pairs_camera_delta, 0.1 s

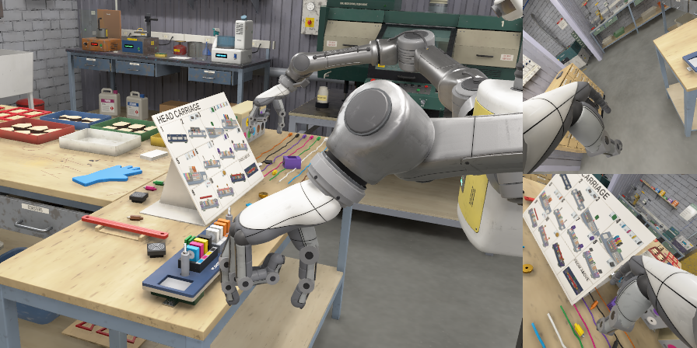R 14 -142 1705, -5 95 30, -99 -2 -12, 49, tips 11 6 134, 16 95 135, 7 47 80, -11 43 71. L 5 137 612, -5 95 31, 100 3 6, 37, tips 13 -14 134, 16 -88 136, 7 -47 80, -11 -43 71. Base. Camera 551, 5 -95 -31

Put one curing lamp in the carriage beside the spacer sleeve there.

R: position x=-34 y=+6 z=+52 rotation rx=+0.1 ry=+14.9 rz=+4.9 grip=+1 thumb thumb_x=+0 thumb_y=+0 thumb_z=+0 index index_x=+0 index_y=+0 index_z=+0 middle middle_x=+0 middle_y=+0 middle_z=+0 ring ring_x=+0 ring_y=+0 ring_z=-1 | L: position x=+0 y=+0 z=+0 grip=-1 thumb thumb_x=+0 thumb_y=+0 thumb_z=+0 index index_x=+0 index_y=+0 index_z=+0 middle middle_x=+0 middle_y=+0 middle_z=+0 ring ring_x=+0 ring_y=+0 ring_z=+0 | base forward=+0 left=+0 turn_left=+0.0
